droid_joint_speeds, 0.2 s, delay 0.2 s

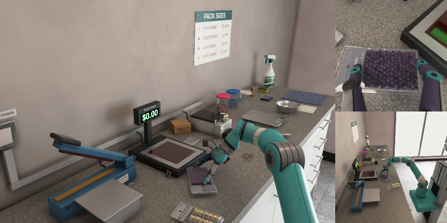R joints 42 32 73 18 89 -37, 507 -195 42, 50 46 -73, 71 -70 5, 97, tips 0 -63 123, 10 41 125, -10 56 123. Torso joints 412. Camera 17 624 645, 58 -73 -35, -78 -62 0

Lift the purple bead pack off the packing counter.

[-0.01, -0.22, 0.37, 0.23, -0.43, 0.29, 0.22, 0.000, 0.000, 0.000, 0.000, 0.000, 0.000, 0.000, 0.000, 0.000, 0.000]
